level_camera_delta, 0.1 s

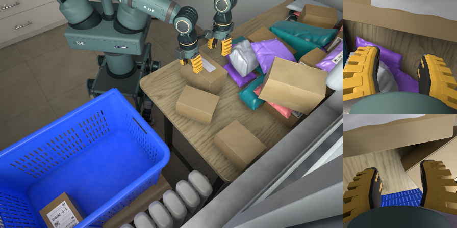R 85 634 643, 17 98 -7, 62 -16 -77, 51. L 210 641 747, 4 98 -17, -62 16 77, 50. Camera 1021, 1 84 54, 100 -1 0

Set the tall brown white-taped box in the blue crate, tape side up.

R501523502500500500499 L497520498500500501499
